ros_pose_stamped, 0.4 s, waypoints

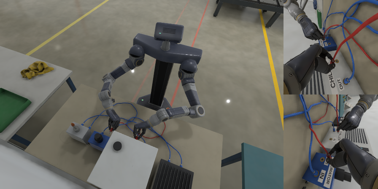R 654 -153 105, 74 0 -67, 1 100 1, 4, tips 16 33 124, 16 60 125, 7 45 63, -10 43 56, -22 42 50. L 642 30 107, 74 0 -67, 0 100 0, 3, tips 16 -34 124, 17 -59 125, 7 -45 62, -10 -43 55, -22 -42 51. Base. Camera 945 148 1058, -55 -19 -81, -37 93 4
right_pose: {position: {x: 0.6543, y: -0.1527, z: 0.1054}, orientation: {x: 0.007, y: 0.914, z: 0.001, w: 0.406}}
right_gripper: {position: 0.0044}
right_thumb: {thumb_x: 0.0159, thumb_y: 0.0331, thumb_z: 0.1244}
right_index: {index_x: 0.0156, index_y: 0.0595, index_z: 0.1251}
right_middle: {middle_x: 0.0070, middle_y: 0.0454, middle_z: 0.0626}
right_ring: {ring_x: -0.0101, ring_y: 0.0431, ring_z: 0.0558}
right_little: {little_x: -0.0219, little_y: 0.0417, little_z: 0.0504}
left_pose: {position: {x: 0.6419, y: 0.0304, z: 0.1069}, orientation: {x: 0.001, y: 0.915, z: 0.000, w: 0.404}}
left_gripper: {position: 0.0030}
left_thumb: {thumb_x: 0.0157, thumb_y: -0.0340, thumb_z: 0.1237}
left_index: {index_x: 0.0172, index_y: -0.0587, index_z: 0.1255}
left_middle: {middle_x: 0.0065, middle_y: -0.0454, middle_z: 0.0625}
left_ring: {ring_x: -0.0104, ring_y: -0.0428, ring_z: 0.0554}
left_little: {little_x: -0.0220, little_y: -0.0415, little_z: 0.0505}
base: {forward: 0.0000, left: 0.0000, turn_left: 0.000}

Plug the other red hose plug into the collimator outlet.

right_pose: {position: {x: 0.6558, y: -0.1518, z: 0.1055}, orientation: {x: 0.003, y: 0.914, z: 0.002, w: 0.406}}
right_gripper: {position: 0.0000}
right_thumb: {thumb_x: 0.0153, thumb_y: 0.0474, thumb_z: 0.1196}
right_index: {index_x: 0.0176, index_y: 0.0458, index_z: 0.1201}
right_middle: {middle_x: 0.0069, middle_y: 0.0446, middle_z: 0.0632}
right_ring: {ring_x: -0.0107, ring_y: 0.0425, ring_z: 0.0556}
right_little: {little_x: -0.0212, little_y: 0.0409, little_z: 0.0511}
left_pose: {position: {x: 0.6446, y: 0.0290, z: 0.1066}, orientation: {x: 0.001, y: 0.914, z: -0.001, w: 0.405}}
left_gripper: {position: 0.0000}
left_thumb: {thumb_x: 0.0177, thumb_y: -0.0460, thumb_z: 0.1197}
left_index: {index_x: 0.0182, index_y: -0.0466, index_z: 0.1215}
left_ring: {ring_x: -0.0105, ring_y: -0.0430, ring_z: 0.0550}
left_little: {little_x: -0.0216, little_y: -0.0415, little_z: 0.0506}
